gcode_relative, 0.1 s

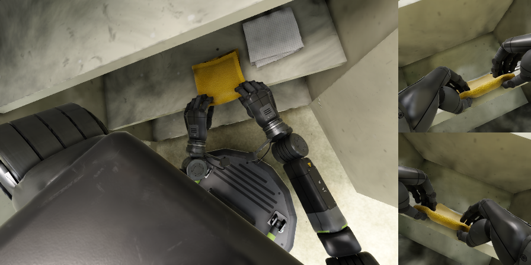R 404 172 429, 24 78 -58, 41 45 79, 16, tips 16 31 124, 21 63 125, 4 61 125, -13 58 122, -28 60 110. L 332 243 430, 78 25 -57, -45 -41 -79, 14, tips 16 -31 124, 21 -58 126, 4 -62 125, -12 -59 122, -28 -62 110. Camera 266 41 1001, -6 30 -95, 53 -80 -29

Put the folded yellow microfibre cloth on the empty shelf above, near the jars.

T1 G91 G1 X0.0 Y0.0 Z0.0 A0.0 B0.0 C0.0 S8.9
T1 M100 (thumb) 0.5 1.1 0.0
T1 M100 (index) 0.0 -1.4 0.0
T1 M100 (middle) 0.0 -1.7 -0.3
T1 M100 (ring) -0.1 -1.4 0.1
T1 M100 (little) 0.4 -1.8 0.0
T2 G91 G1 X0.0 Y0.0 Z0.0 A0.0 B0.0 C0.0 S0.0
T2 M100 (thumb) -0.4 -1.4 0.1
T2 M100 (index) 0.0 1.6 -0.3
T2 M100 (middle) 0.0 1.6 0.1
T2 M100 (ring) -0.1 1.6 -0.3
T2 M100 (little) 0.4 2.0 0.0
